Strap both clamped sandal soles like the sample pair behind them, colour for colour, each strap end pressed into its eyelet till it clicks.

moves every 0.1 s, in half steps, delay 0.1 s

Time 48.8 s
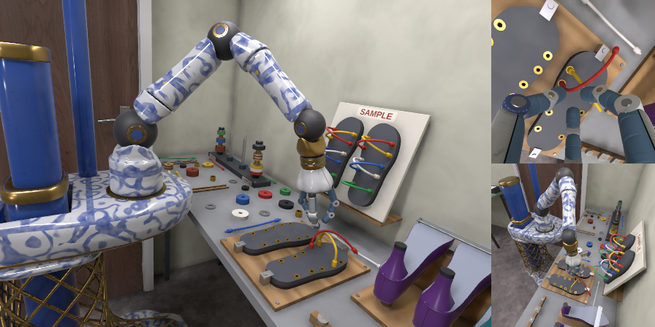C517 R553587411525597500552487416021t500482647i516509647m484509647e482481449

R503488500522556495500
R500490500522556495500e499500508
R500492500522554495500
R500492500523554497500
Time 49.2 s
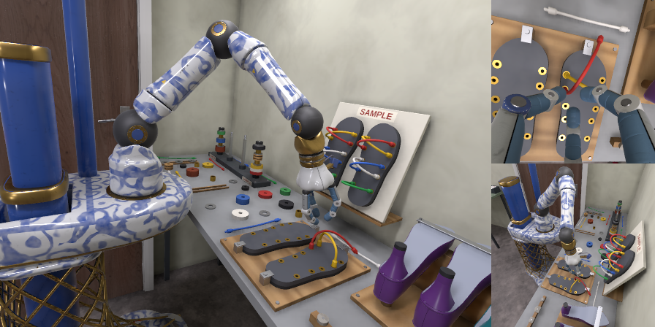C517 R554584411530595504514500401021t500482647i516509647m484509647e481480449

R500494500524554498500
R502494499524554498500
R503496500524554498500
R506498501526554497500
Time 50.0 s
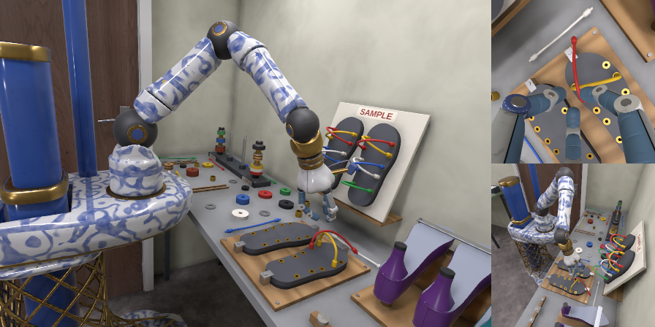C517 R556583411539591512442534426021t500482647i516509647m484509647e482480449

R527510498530552502500e523522499
R534514498530552502500e527526498
R536516497530552502500e527528496
R540518496531552500500e531530490
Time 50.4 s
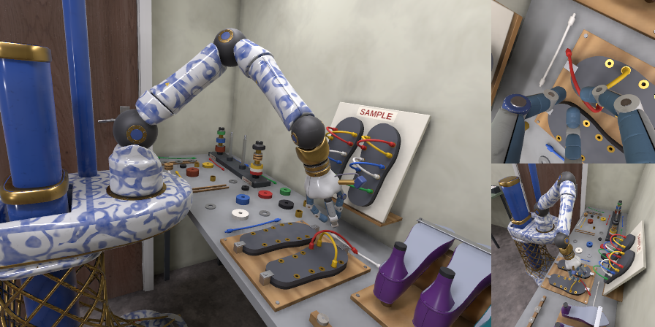C517 R563585410543589515420545461021t500482647i516509647m484509647e486484449

R543522496533552502500
R540524496531548503500
R536528497528542503500
R529528497520532502500
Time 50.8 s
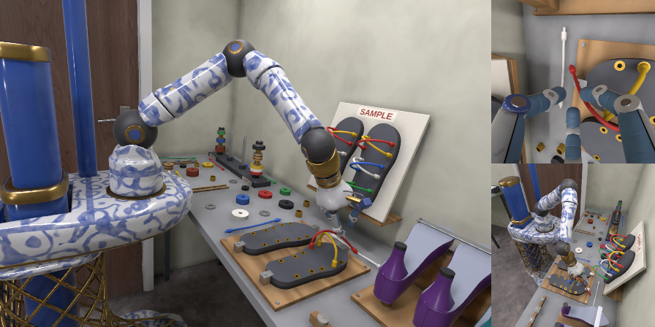C517 R571590409547586519412547502021t500482647i516509647m484509647e493491446

R522528498513522500500
R510518500507510499500
R504506499
hold
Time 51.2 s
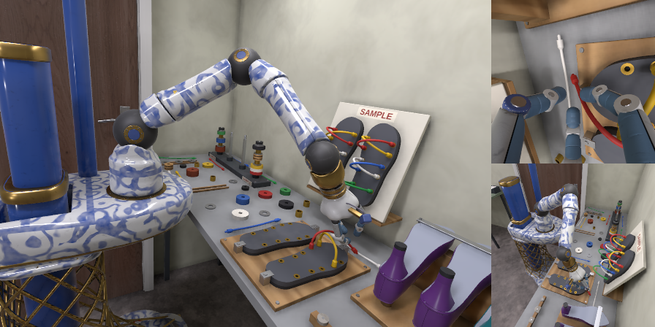C517 R575595409549585520413546518021t500482647i516509647m484509647e496495444

hold
R504510502496496508500
R509518505493490516500
R513524510491484523500
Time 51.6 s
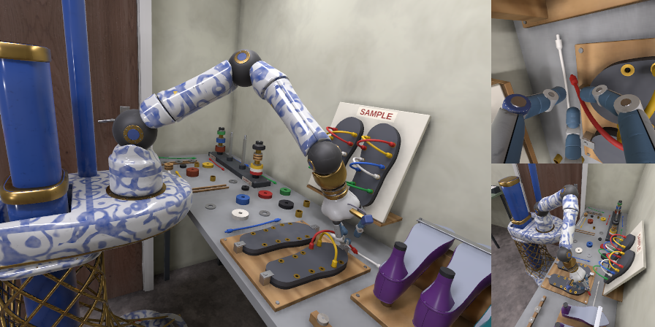C517 R576596409545587520411543516021t500482647i516509647m484509647e497497444

R512522508490480526500
R509522505493480526500
R509520505493482523500
R507516505495486519500
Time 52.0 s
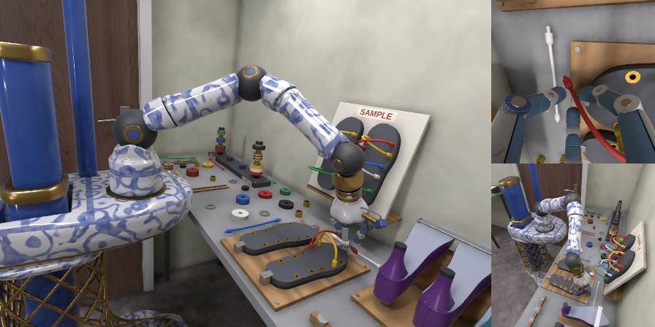C517 R577601411526595519404527501021t500482647i516509647m484509647e502506445

R505514503495488517500
hold
hold
R498498501500500500500
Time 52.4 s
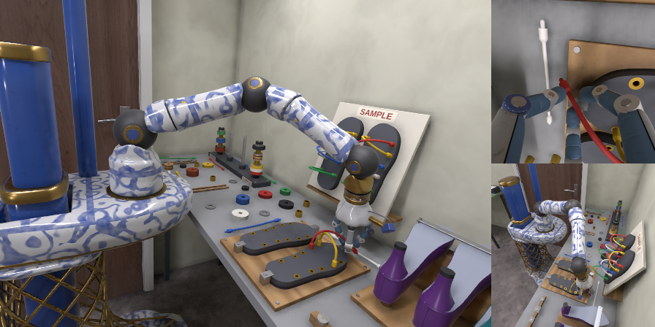C517 R578603411516597518402517494021t500482647i516509647m484509647e506513443

hold
Rt500504500i497499500m503498500
R500500500t500506500i496498500m505497500
Rt500506500i496497500
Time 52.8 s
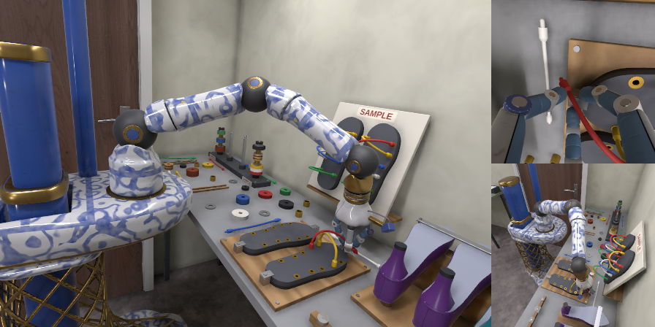C517 R578603411516597518402517494018t500484647i515509647m485509647e506513443

Rt500506500i495497500m505497500
Rt500506500i495497500m505497500
Rt500506500i495497500m505497500
Rt500507499i495497499m505497499
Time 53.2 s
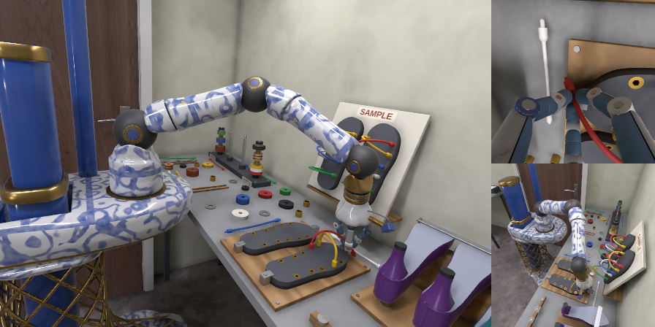C517 R578603411516597518402517494006t500490648i510506647m490506647e506513443

Rt500508499i494496499m506496499
Rt500504498i497498499m505497499
Rt500518490i479487487m520488487
Rt500532477i464479468m535479468
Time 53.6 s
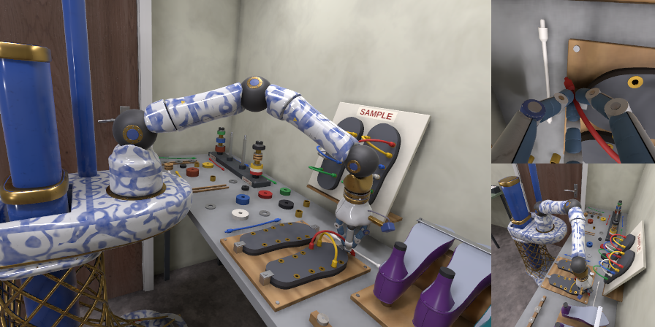C517 R578603411516597518402517494004t500492649i510506649m491505649e506513443

Rt500540467i456474451m543475451
hold
Rm542476452
hold
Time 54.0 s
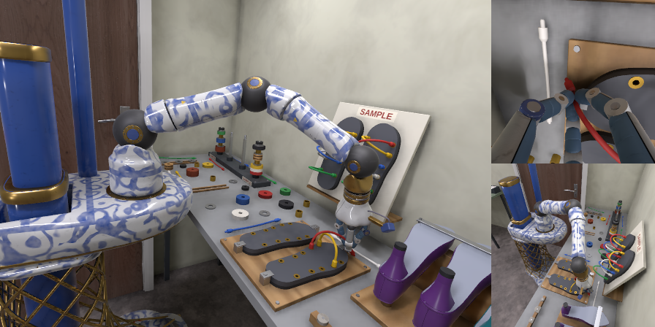C517 R578603411516597518402517494002t500493648i509506648m492504648e506513443

hold
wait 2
R500494500
R497474497
R494452489498500504500
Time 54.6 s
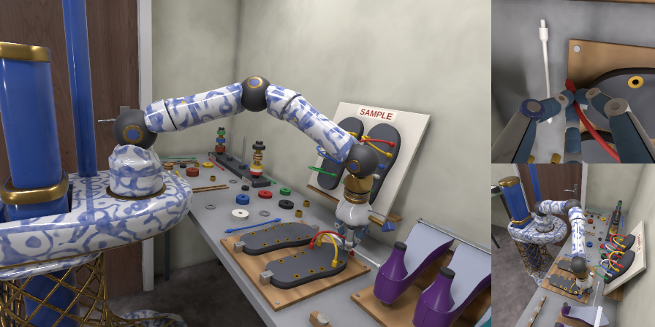C517 R578602411516597518402517494001t500493648i509505648m492503647e506513443

R482442471495502517500m542477453
R468448451490504529500i457475453
R463468442488504533500
R463490445488504533500
